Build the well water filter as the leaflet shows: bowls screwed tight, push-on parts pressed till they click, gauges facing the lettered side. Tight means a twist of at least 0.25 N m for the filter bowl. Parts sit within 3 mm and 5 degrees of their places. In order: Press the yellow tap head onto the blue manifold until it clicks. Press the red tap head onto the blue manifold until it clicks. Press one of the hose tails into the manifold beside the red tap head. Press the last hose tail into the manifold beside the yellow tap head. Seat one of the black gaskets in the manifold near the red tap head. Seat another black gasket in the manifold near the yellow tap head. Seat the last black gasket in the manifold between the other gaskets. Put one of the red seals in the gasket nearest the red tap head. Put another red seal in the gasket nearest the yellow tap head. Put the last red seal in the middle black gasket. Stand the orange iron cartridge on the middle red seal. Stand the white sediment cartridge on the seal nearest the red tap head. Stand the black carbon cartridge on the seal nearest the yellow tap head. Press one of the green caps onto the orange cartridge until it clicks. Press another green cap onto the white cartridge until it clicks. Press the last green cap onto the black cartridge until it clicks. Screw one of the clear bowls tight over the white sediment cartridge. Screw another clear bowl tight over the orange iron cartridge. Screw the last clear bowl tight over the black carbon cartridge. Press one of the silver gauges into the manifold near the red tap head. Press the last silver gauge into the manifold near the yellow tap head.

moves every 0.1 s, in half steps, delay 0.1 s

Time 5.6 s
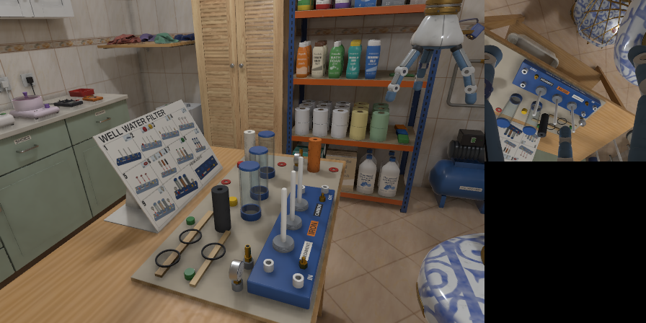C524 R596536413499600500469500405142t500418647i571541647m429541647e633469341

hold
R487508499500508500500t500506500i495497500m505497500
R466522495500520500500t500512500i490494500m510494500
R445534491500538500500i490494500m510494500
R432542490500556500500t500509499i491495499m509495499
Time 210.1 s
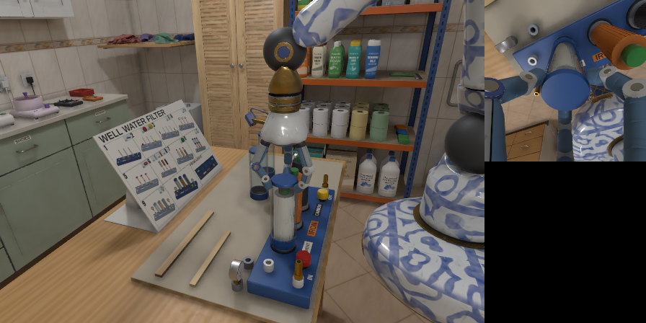C524 R518572387500600500597500522051t500467646i529517646m470517646e587468376

hold
R498502502t500505499i493496498m507497498
Rt500500501i500500501m501500500
R498500502t500499500i501500500m499500500
R500498502500496500500t500498500i502501500m499500500
R500498502500474500500t500498499m499501500
R502496500498446500500t500497500i503501500m499501500
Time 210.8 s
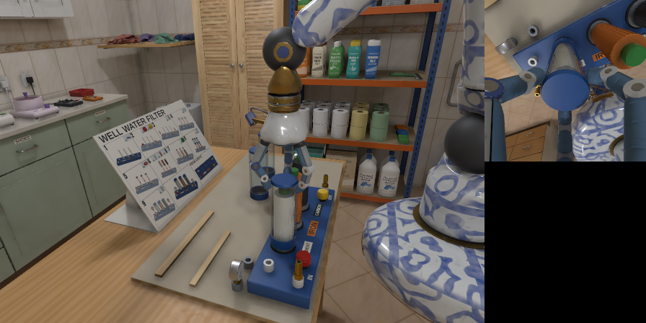C524 R518572388500600500597500526056t500465646i530518647m468517646e587468376

R502494500498418500500m499502500
R500494500500400500500i502501500m499501500
R500496500500392500500t500499500i502501500
R500498500498390500500t500498500
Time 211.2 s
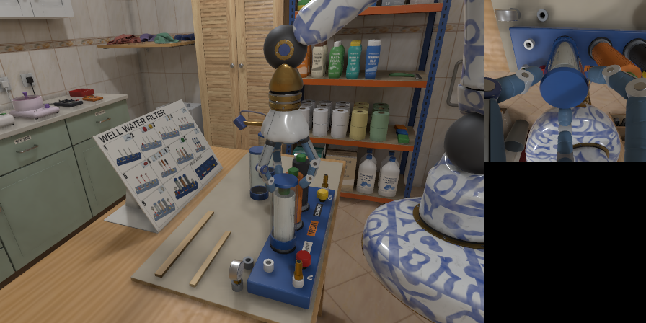C524 R519571388500600500561500579060t500463646i532519647m467519646e588468376

R500500500498390500500
R500500500500390500500i501500500m499501500
R500500500500390500500
R500500500498390500500
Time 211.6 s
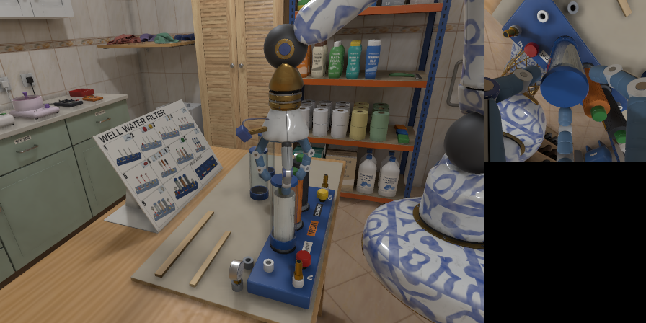C524 R519571388500600500482500598062t500461646i534520647m466519646e588468377

R500500500498390498500
R500500500500392500500
R500500500500390500500
R500500500500390500500
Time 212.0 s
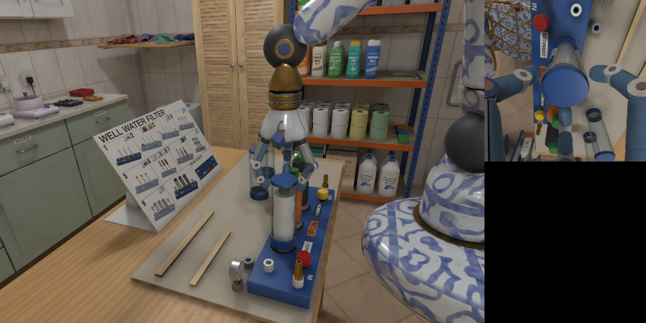C524 R519571387500600500415500553063t500461646i534520647m466520646e588468377

R500500502500392500500
R500500500500390500500
R500500500500390498500
R500500500498390498500
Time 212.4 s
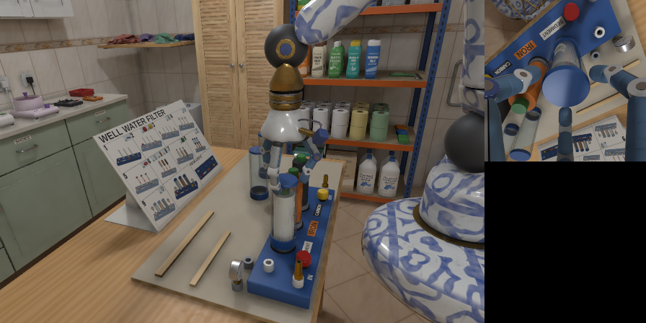C524 R519571388500600501404500472063t500461646i534520647m466520646e588468377

R500500500498390500500
R500498500500390500500
R500498500500392500500
R500500500500392500500
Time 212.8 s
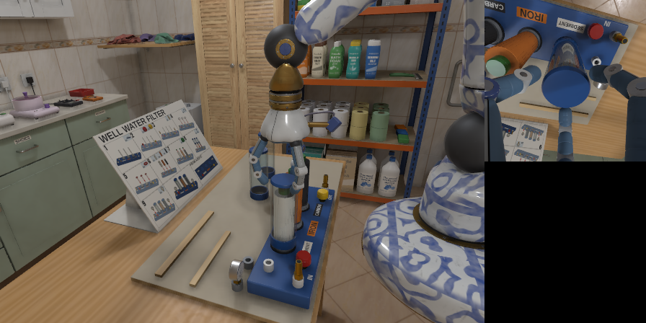C524 R519571388500600500465500406063t500461646i534520647m466520646e588468378

R500500500500390500500
R500500500498390500500
R500502500498390500500
R502504500500394500500t500502500i498499500m502499500
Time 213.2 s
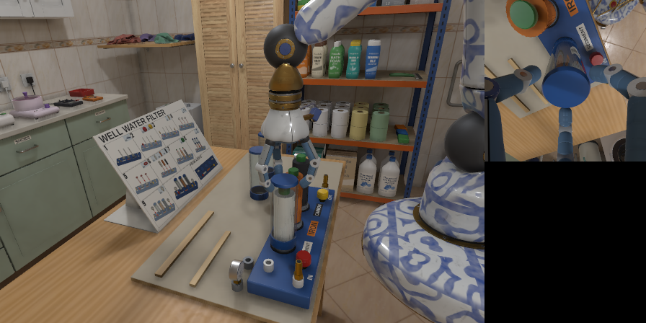C524 R518571388500600500537500407063t500461646i534520647m466520646e588468378

R502506500500410500500t500504500i496498500m504498500
R500506500500436500500
R500502500500488500500t500504500i496498500m504498500
R500500500500542500500t500504500i496497500m503498500
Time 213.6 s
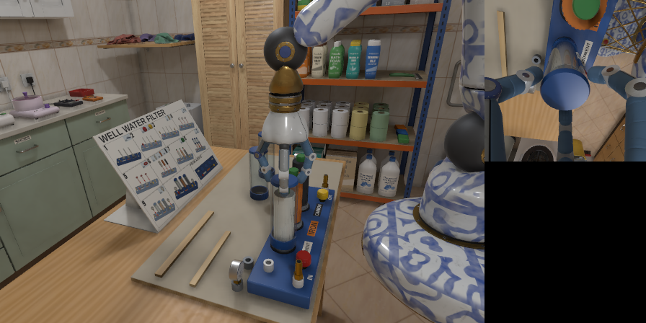C524 R519572388500600500581500442056t500464646i531518647m469518646e587468378

R500500500500580502500t500501500i499500500m503497500
R500500500500600500500t500502499i496498499
R500500500500608500500t500506498i491495497m508494497
R500500502502610500500t500511497i485492495m513492495
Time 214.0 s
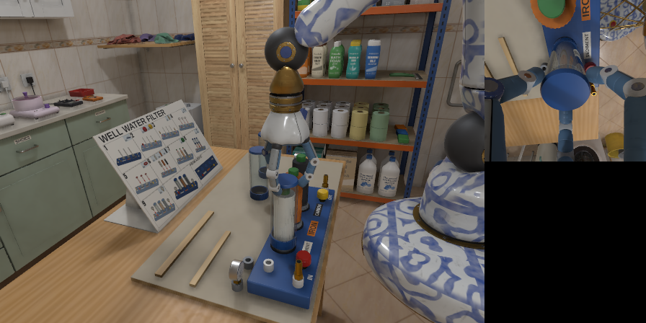C524 R519572387500600500532500405054t500465646i530517647m470518647e587468378

R500500502502608500500t500511497
R500500500500608500500e496500491
R500500500500610500500i486492495
R500500500500608500500m512492496
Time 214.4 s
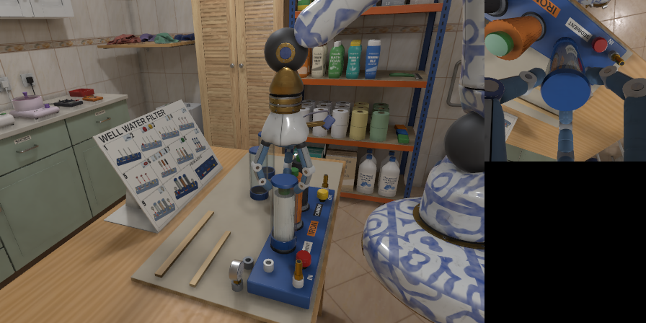C524 R519573387500600500452500412051t500466646i529517646m471517646e587468377

R500500502500608500500
R500500502502608500500
R500500500502608500500
R500500500500608500500
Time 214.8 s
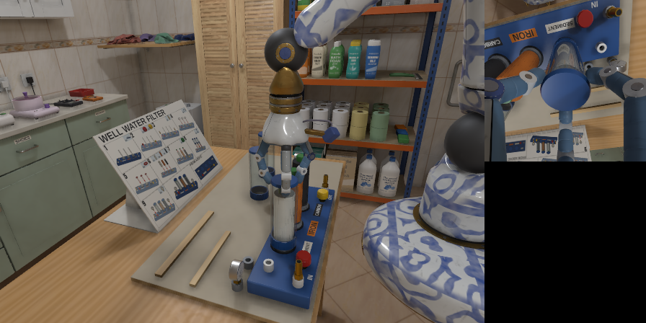C524 R519573387500600500403500476051t500466646i529517646m471517646e587468377

R500500502500610500500
R500500502500608500500
R500500502502608500500
R500500500502610500500
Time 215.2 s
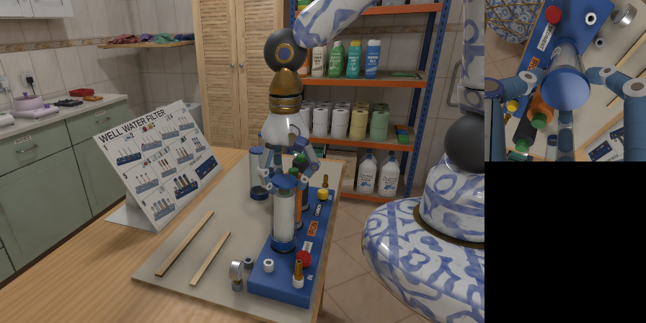C524 R519573388500600500416500555051t500466646i529516646m472517646e587468376

R500500500500608500500
R500500502500608500500
R500500502502608500500
R500500500502608500500
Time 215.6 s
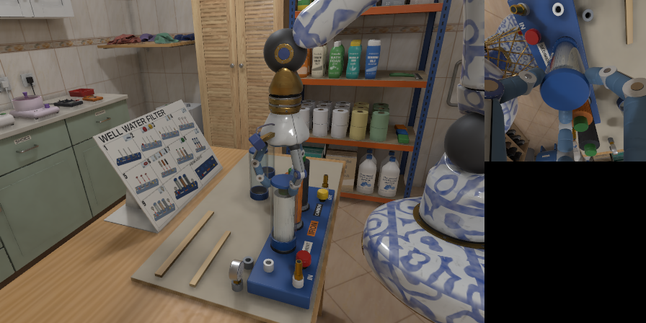C524 R519573388500600500484500599051t500466646i529516646m471517646e586468376

R500500500502608500500
R500500502500608500500
R500500502500608502500
R500500500502606500500
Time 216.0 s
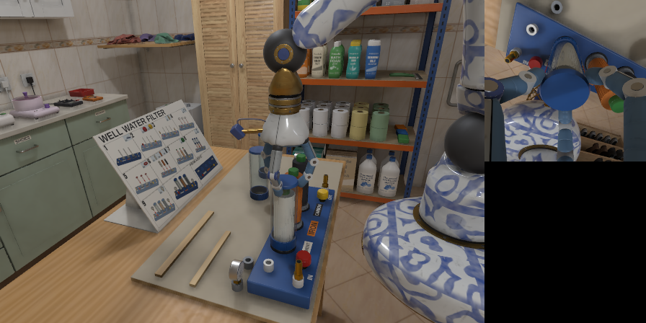C524 R519573388500600499561501579051t500466646i529516646m471516646e587468376

R500498500502590500500i488492496
R500498502502570500500
R500500502500538500500
R498500500500512500500
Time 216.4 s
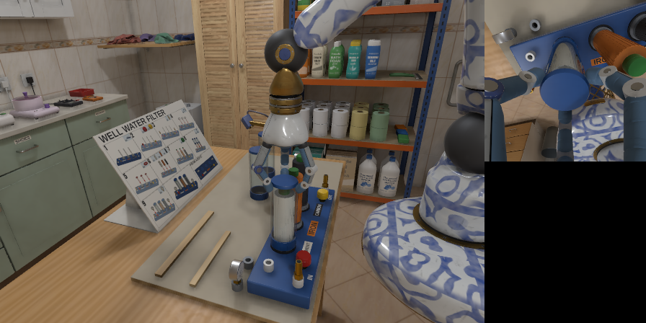C524 R519573387500600500596500530051t500466646i529516646m471517646e587468375

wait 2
R500498502t500508498i490494497m509495497
R500496502t500503499i497498499m503498499
Rt500499500i501500500m499500500
R500494502500496500500t500499500i501501500m499501500
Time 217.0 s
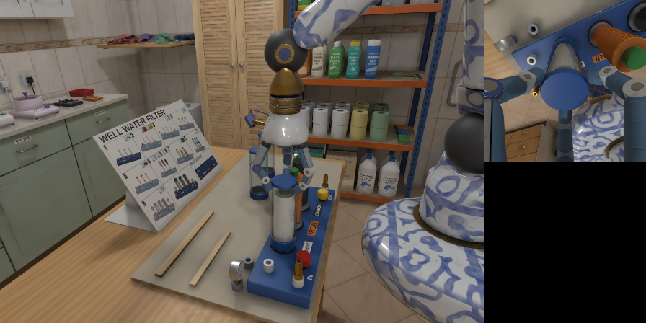C524 R519573388500600500596500528053t500465646i530517646m470517646e587468375

R500496500500472500500t500498500i502501500m499501500
R500498500500444500500t500498500i502501500m499501500
R500498500500418498500t500497500i503501500m498502500
R500496500498400498500t500499500i502501500
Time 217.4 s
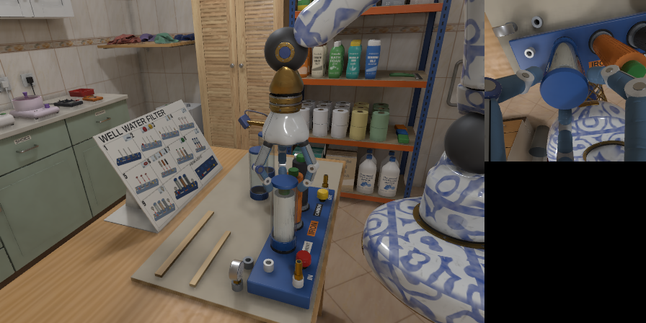C524 R519572388500600500578500562058t500462646i532518646m468518646e587468376

R498496500498394500500t500499500i502501500m498501500
R500498500498392500500t500499500
R500500500500392500500i501501500
R500500500500392500500
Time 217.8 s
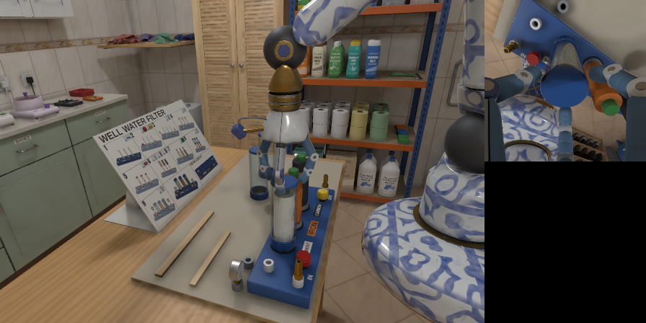C524 R519572388500600500509500600062t500461646i534519646m466519646e587468376

R500498500498392500500
R500500500498392500500
R500500500500390500500
R500500500500390500500
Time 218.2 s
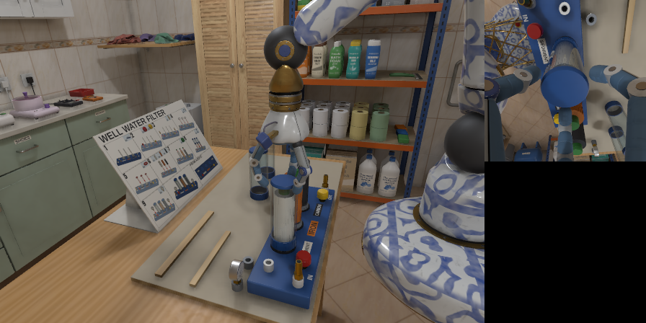C524 R519572388500600500433500574062t500461646i534519646m466519646e587468377

R500500500500392500500
R500500500500392500500
R500500500500392498500
R500500500500392498500
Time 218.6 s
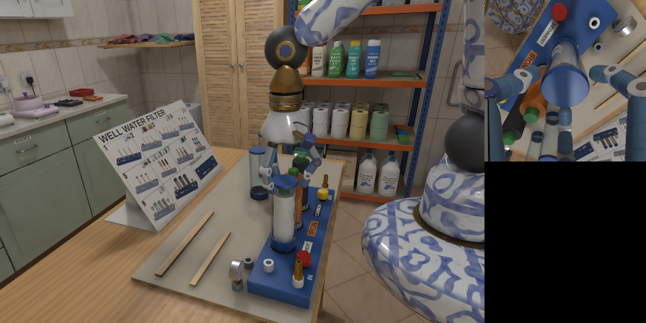C524 R519572387500600501400500500062t500461646i534519646m466519646e587468377

R500500500498392500500
R500498500498392500500
R500498502500392500500
R500500500500392500500
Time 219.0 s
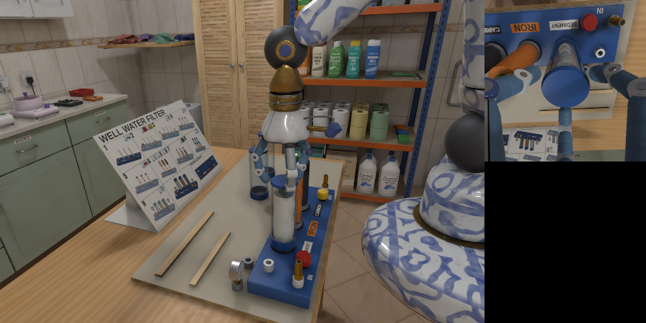C524 R519572388500600500432500427062t500461646i534519646m466519646e588468377

R500500500500392500500
R500500500500392500500
R500500500500392500500
R500500500500392500500
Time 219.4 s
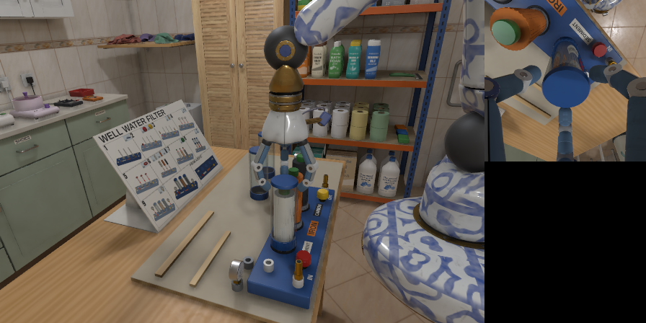C524 R519572388500600500508500400062t500461646i534519646m466519646e588468378

R500502500500392500500
R500504500498394500500t500502500i498499500m502499500
R500506500498410500500t500504500i496498500m504498500
R500504500500436500500
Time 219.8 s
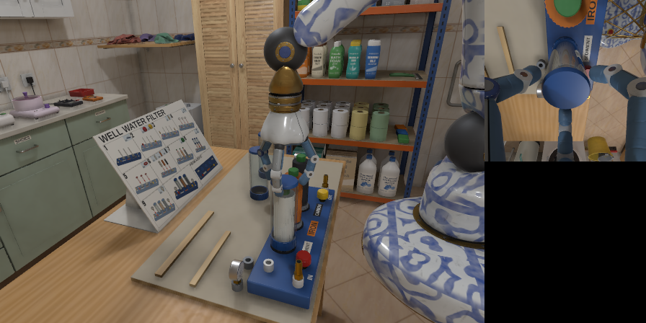C524 R518573388500600500578500438057t500463646i532518646m468518646e587468378

R502502500500488500500t500504500i496498500m504498500
R502500500500542500500t500504500i496497500m499500500
R500500500500580500500t500504500i501500500m499500500
R500500500502600500500t500502500i496499499m504497499
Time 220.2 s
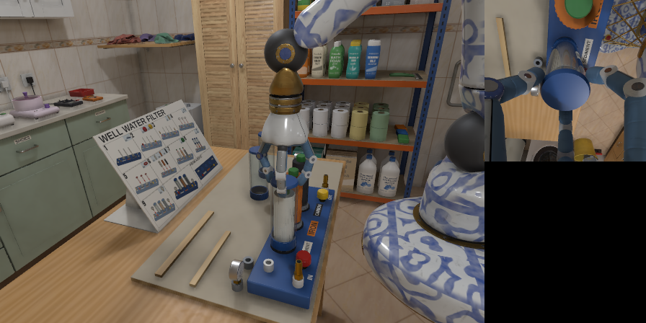C524 R519573388500600500559500419054t500466647i531517647m468518647e587468378

R500500500502608500500t500506498i490496497m510494497
R500500500500610500500t500509497i484493495m515491495
R500500500500608500500t500510497i484493495
R500500500500608500500m513493496
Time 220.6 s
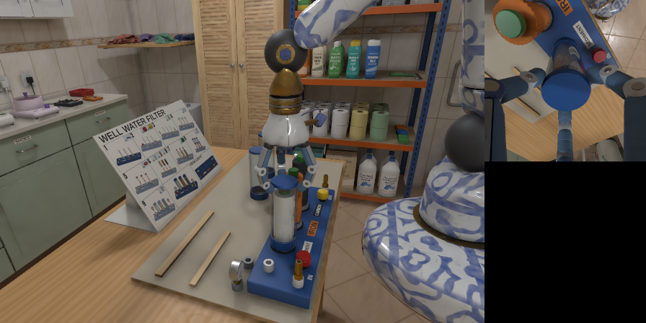C524 R519573388500600500481500402051t500467646i530516646m471516646e587468378

R500500500500608500500
R500500500500608500500
R498500500502608500500
R498500500502610500500
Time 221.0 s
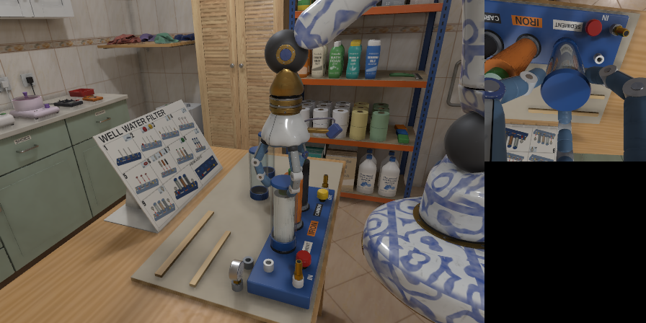C524 R519573388500600500415500447051t500467646i530516646m471516646e587468377

R498500500500608500500
R500500500500608500500e500502492
R500500500500610500500
R498500500502608500500
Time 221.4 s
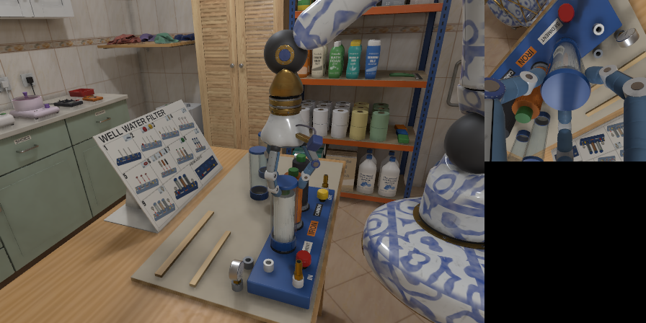C524 R519573387500600500403500526051t500467646i530516646m470516646e587469376

R498500502502608500500
R500500502500608502500
R500500502500610502500i485495496m514495496
R500500502500608500500
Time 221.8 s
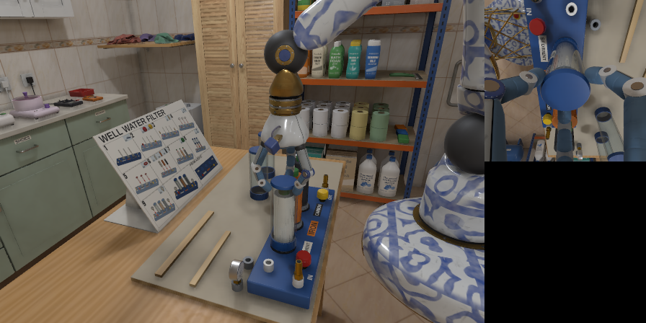C524 R519574387500600500454500589051t500467646i530516646m470516646e587469376

R498500502502608500500
R500500502502610500500
R500500502500608500500
R500500502500608500500
